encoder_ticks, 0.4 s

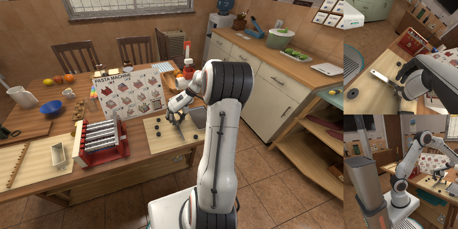R joints 22 28 97 9 88 -154, 556 -77 71, -1 0 -100, -1 100 0, 18, tips 21 47 177, 34 86 178, 9 86 178, -14 57 94, -30 55 85. Torso joints 417. Base. Head -18 46. Camera 19 131 725, 66 -21 -72, -30 -95 0
2298,2372,3153,2154,3049,295,18,21,47,177,34,86,178,9,86,178,-14,57,94,-30,55,85,417,0,0,2048,1847,2570

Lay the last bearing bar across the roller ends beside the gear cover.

2297,2387,3155,2168,3030,291,17,21,47,177,34,86,178,9,86,178,-14,57,93,-30,55,85,417,0,0,2048,1848,2570
